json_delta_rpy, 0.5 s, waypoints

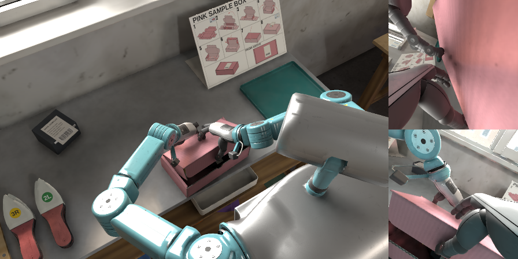R 448 -3 906, 11 32 -94, 98 11 15, 71, tips 16 3 124, 22 89 125, 4 89 125. L 558 40 842, 34 1 -94, -12 99 -3, 84, tips 15 3 124, 21 -96 125, 5 -97 125. Base. Camera -69 365 1931, 49 -29 -82, -51 -86 0

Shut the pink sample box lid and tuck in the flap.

{"right": {"position": {"x": -4.4, "y": -1.3, "z": -13.6}, "rotation": {"roll": 1.2, "pitch": -8.2, "yaw": 0.4}, "grip": 0.58, "thumb": {"thumb_x": -3.6, "thumb_y": 8.8, "thumb_z": -0.1}, "index": {"index_x": 0.0, "index_y": 0.2, "index_z": 0.0}, "middle": {"middle_x": 0.0, "middle_y": 0.1, "middle_z": 0.0}}, "left": {"position": {"x": -1.0, "y": -0.4, "z": -0.5}, "rotation": {"roll": 0.0, "pitch": 0.0, "yaw": -0.3}, "grip": 0.89, "thumb": {"thumb_x": 0.5, "thumb_y": 0.6, "thumb_z": 0.0}, "index": {"index_x": 2.0, "index_y": 0.0, "index_z": 0.0}, "middle": {"middle_x": 0.0, "middle_y": 0.6, "middle_z": 0.0}}}
